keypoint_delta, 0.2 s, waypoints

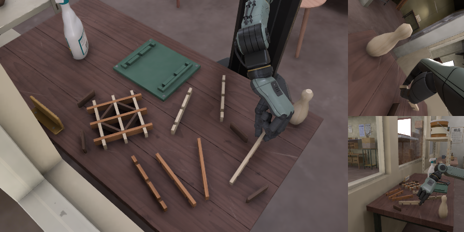R 236 727 470, -25 89 -37, 73 -8 -68, 0, tips 19 45 148, 22 69 149, 8 53 80, -14 50 71. Base. Camera 777, -2 80 59, 100 2 0

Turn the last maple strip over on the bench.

R489457469513515547509515533t501504499i500497499m500500500r500500500 B499500500
